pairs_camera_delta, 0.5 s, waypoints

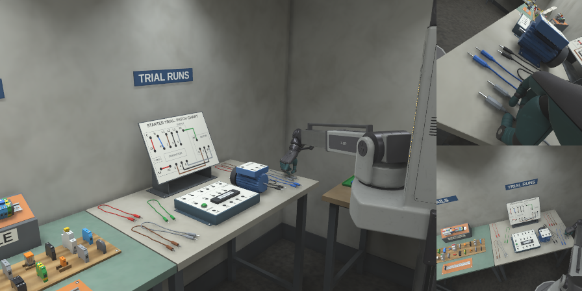R 397 163 1914, 5 98 21, -76 17 -63, 1, tips 18 33 104, 18 62 105, 7 36 87, -9 32 78, -18 32 70. Base. Camera 667, -1 -97 -26

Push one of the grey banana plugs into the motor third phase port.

position x=+0 y=+19 z=-2 rotation rx=-0.1 ry=+0.0 rz=+0.0 grip=-1 thumb thumb_x=+0 thumb_y=+0 thumb_z=+0 index index_x=+0 index_y=+0 index_z=+0 middle middle_x=-1 middle_y=+0 middle_z=+0 ring ring_x=+0 ring_y=-1 ring_z=-1 little little_x=+1 little_y=+0 little_z=+0 | base forward=+0 left=+0 turn_left=+0.0
